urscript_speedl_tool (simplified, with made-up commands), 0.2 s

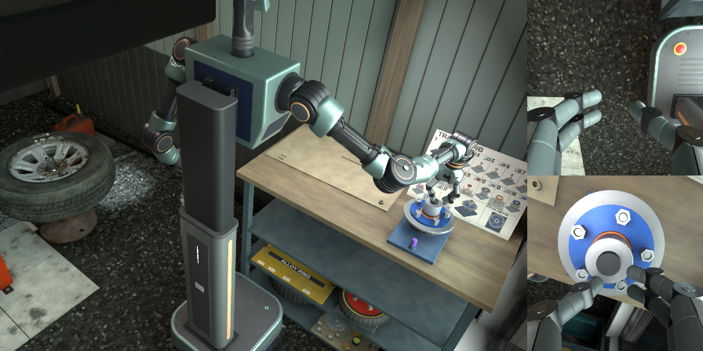R 687 984 1166, -1 100 0, 97 1 -23, 25, tips 0 -21 146, 12 20 147, -12 20 146. L -262 1368 1478, -11 99 6, 73 12 -67, 30, tips 0 24 145, 12 -23 147, -12 -23 147. Base. Camera 2028, 4 62 79, 100 -6 0

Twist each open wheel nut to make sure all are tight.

right: speedl(in_tool([0.006, 0.048, -0.005, 0.01, -0.01, -1.22]), a=5)
right: rq_move(205)
right: set_thumb([0.000, 0.000, 0.000])
right: set_index([0.000, 0.000, 0.000])
right: set_middle([0.000, 0.000, 0.000])
left: speedl(in_tool([0.000, 0.000, 0.000, 0.00, 0.00, 0.00]), a=5)
left: rq_move(195)
left: set_thumb([0.000, 0.000, 0.000])
left: set_index([0.000, 0.000, 0.000])
left: set_middle([0.000, 0.000, 0.000])
set_base([0.000, 0.000, 0.00])
